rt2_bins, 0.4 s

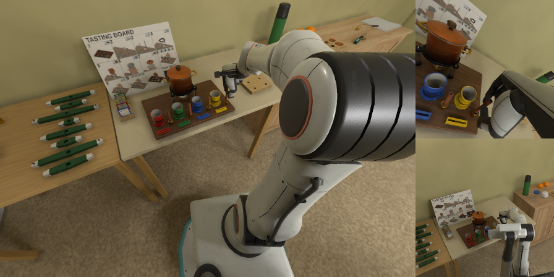R 627 -58 92, 6 0 -100, 100 3 6, 0, tips 24 51 155, 26 79 157, 9 64 89, -14 60 80, -31 59 73. Base. Camera 12 144 614, 57 -10 -82, -17 -99 0

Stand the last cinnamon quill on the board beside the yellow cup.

0 128 127 127 128 128 128 255 128 128 128 128 128 128 128 128 128 128 128 128 128 128 128 128 128 128
